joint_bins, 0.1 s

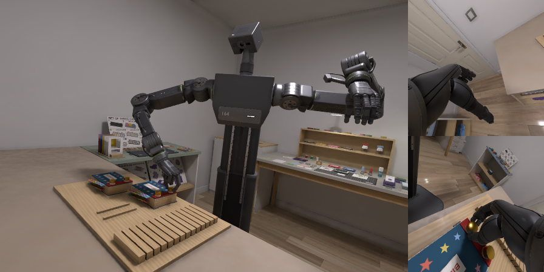R joints 33 70 -75 114 90 -37 -59, 326 -217 75, 0 -1 -100, 9 100 -1, 18, tips 11 25 104, 21 56 105, 5 56 105, -8 36 47, -18 35 43. L joints -49 82 72 133 80 -80 36, 395 360 419, 0 0 -100, -100 0 0, 81, tips 13 10 103, 18 -89 104, 3 -90 105, -11 -90 102, -24 -88 86. Torso joints 846. Base. Camera 1102 124 400, -96 -27 -12, -28 95 10

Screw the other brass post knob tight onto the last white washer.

110 130 140 136 74 132 197 11 128 128 128 128 128 128 128 128 128 128 128 128 128 128 128 128 128 128 128 128 128 128 255 128 128 128 128 128 128 128 128 128 128 128 128 128 128 128 128 128 128 128
